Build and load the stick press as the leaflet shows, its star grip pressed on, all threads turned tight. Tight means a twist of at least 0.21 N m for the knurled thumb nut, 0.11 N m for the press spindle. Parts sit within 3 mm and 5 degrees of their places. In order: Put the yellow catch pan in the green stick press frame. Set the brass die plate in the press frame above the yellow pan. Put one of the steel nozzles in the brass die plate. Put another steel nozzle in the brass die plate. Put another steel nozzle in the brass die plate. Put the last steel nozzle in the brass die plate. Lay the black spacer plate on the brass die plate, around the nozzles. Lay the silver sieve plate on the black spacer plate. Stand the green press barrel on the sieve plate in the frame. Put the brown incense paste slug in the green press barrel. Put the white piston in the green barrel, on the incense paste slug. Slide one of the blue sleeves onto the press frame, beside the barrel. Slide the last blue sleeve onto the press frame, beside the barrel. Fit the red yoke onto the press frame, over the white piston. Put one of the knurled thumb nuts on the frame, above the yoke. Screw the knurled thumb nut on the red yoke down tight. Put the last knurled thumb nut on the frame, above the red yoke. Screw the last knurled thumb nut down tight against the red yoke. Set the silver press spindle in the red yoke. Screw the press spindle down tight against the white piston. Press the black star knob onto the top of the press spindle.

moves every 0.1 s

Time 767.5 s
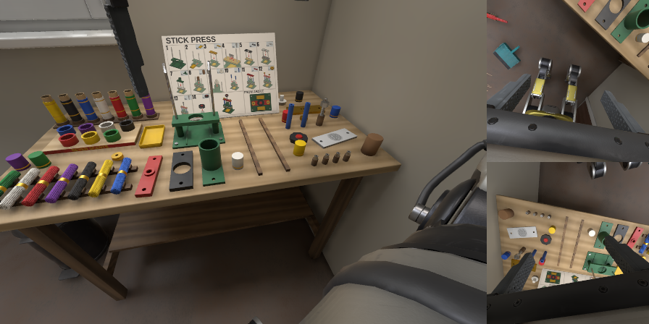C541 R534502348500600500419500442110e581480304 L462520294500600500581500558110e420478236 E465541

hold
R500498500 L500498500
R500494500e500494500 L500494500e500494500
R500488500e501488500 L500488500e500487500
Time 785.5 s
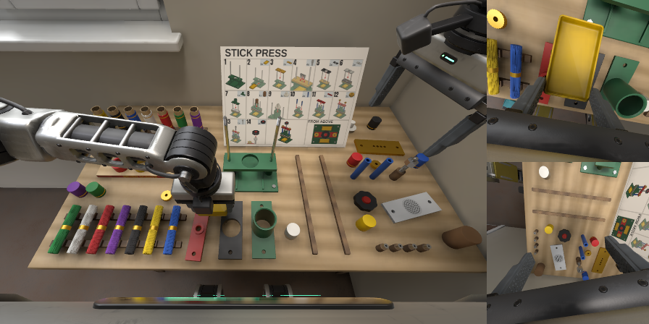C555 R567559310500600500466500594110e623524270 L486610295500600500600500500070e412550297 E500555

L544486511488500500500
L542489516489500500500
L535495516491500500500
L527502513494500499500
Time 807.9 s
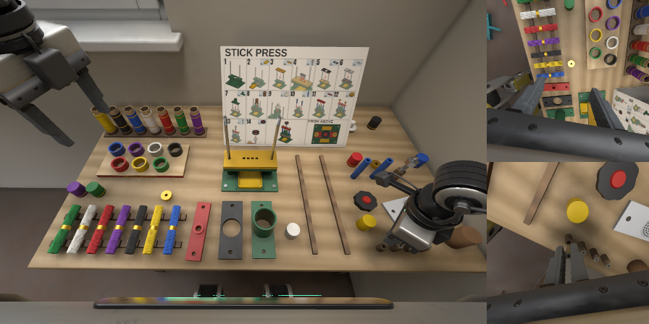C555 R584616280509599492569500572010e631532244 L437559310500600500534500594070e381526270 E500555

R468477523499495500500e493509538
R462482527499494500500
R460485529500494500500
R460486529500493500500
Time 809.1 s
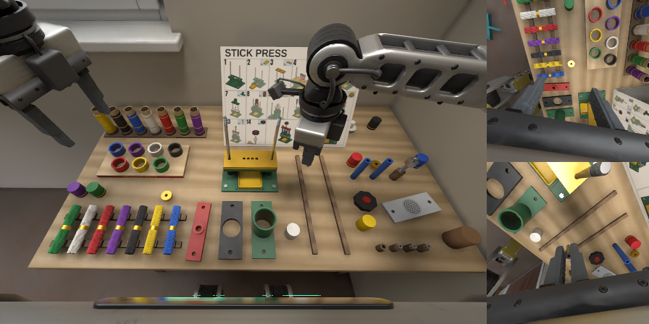C555 R535587315512599494543500590010e598535297 L437560310500600500534500594070e381526270 E500555

R467468524500493501500
R467468524501494501500e466471517 Le500500501
R467470523501494500500e466465514
R469476522500494500500e467470510
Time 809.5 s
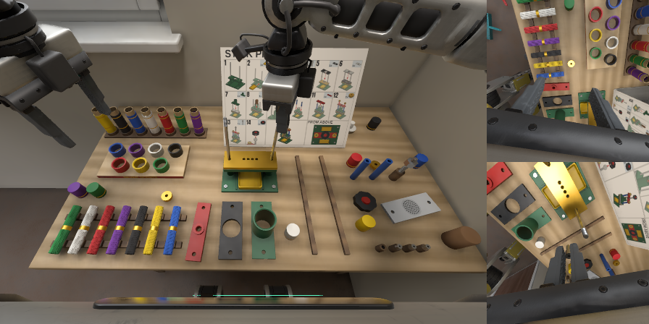C555 R520573325512599496534500594010e582523305 L437560310500600500534500594070e381527270 E500555

R472484520500495500500
R479498516501497500500
R485514511501497500500
R492530507
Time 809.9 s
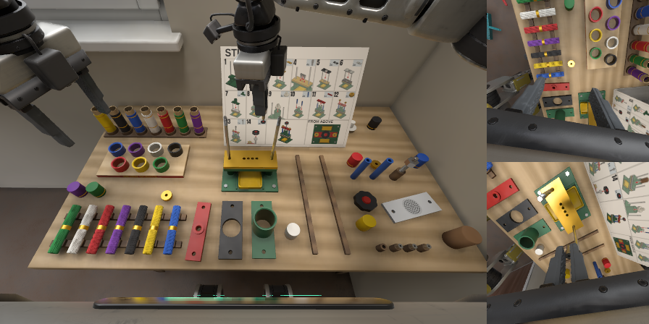C555 R510571332512599497528500596010e571520308 L437560310500600500534500594070e381527270 E500555

R497542503500498501500
R499549500
R500551500
R500547500
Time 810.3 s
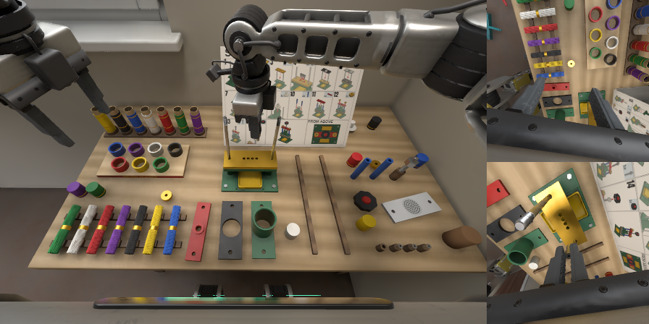C555 R509592333512599497526500597010e570530309 L437560310500600500534500594070e381527270 E500555

R500540500
R500530500
R500520500
R500509500
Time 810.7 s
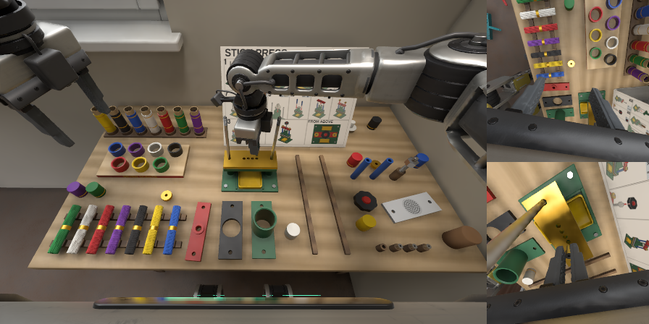C555 R510606333512599497526500596010e569538308 L437560310500600500534500594070e381527270 E500555

R500502500
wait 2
R500501500
R501503500500500499500
R501505499
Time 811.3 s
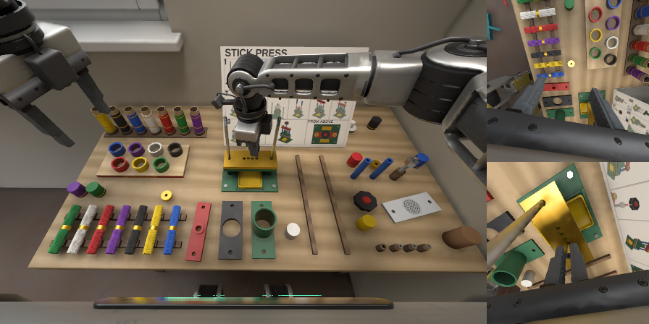C555 R510607333512599497526500597010e568538308 L437560310500600500534500594070e381527270 E500555

R500505499
R500505500
R500505500
R500505500
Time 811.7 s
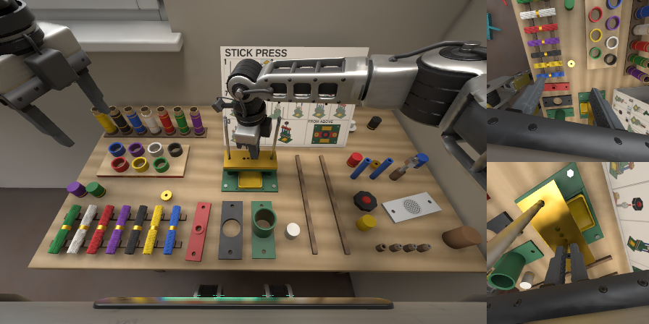C555 R510609333512599497526500597010e568539308 L437560310500600500534500594070e381527270 E500555

R500505500
R500505500
R500505500
R500505500
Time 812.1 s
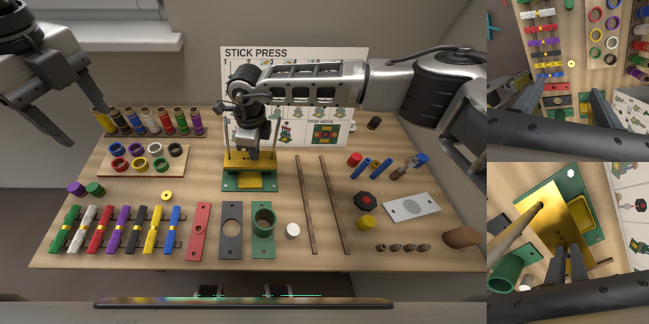C555 R510612333512599497526500597010e568540308 L437560310500600500534500594070e381527270 E500555

R499505500
R499504500
hold
R500500500
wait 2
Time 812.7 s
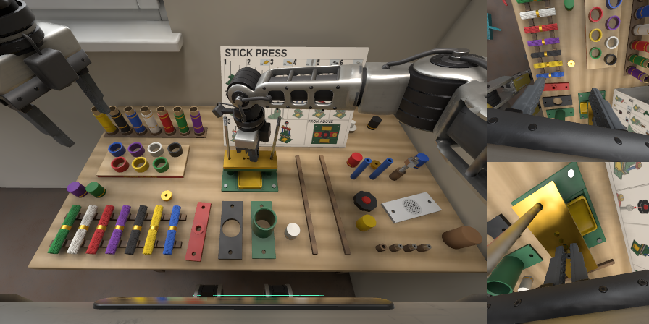C555 R510613333512599497526500597010e567541308 L437560310500600500534500594070e381527270 E500555

R500500500500500500510
hold
hold
hold
